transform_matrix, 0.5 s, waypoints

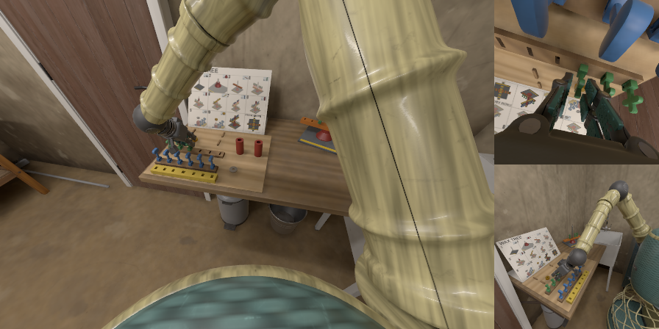R 727 212 69, 62 -16 -77, 24 97 0, 24. Base. Camera 133 -5 478, 72 -4 -69, -6 -100 0
matrix: -0.747 0.242 0.619 0.727 0.183 0.970 -0.159 0.212 -0.639 -0.005 -0.769 0.069; gripper: 0.024
base: 0.000 0.000 0.000

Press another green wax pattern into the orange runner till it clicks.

matrix: -0.747 0.242 0.620 0.727 0.183 0.970 -0.158 0.212 -0.640 -0.005 -0.769 0.069; gripper: 0.000
